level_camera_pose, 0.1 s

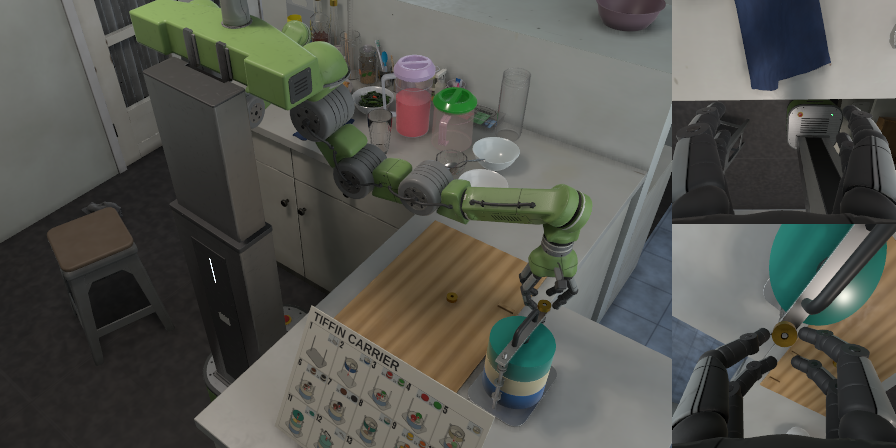R 402 1049 930, 0 100 0, -100 0 5, 31, tips 18 -23 147, 18 24 147, -18 16 145, -18 -16 144. L -160 1102 1852, 0 100 0, 75 0 -66, 126, tips 18 74 147, 18 -74 147, -18 -74 147, -18 74 147. Base. Camera 1253, -3 66 75, 100 5 0
R600762482500600500400500505031t500500500i500500500m500500500r500500500 L460775713500600500575500434126t500500500i500500500m500500500r500500500 B500500500

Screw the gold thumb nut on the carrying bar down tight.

R598762482500600500407500464030m500506501r500495501
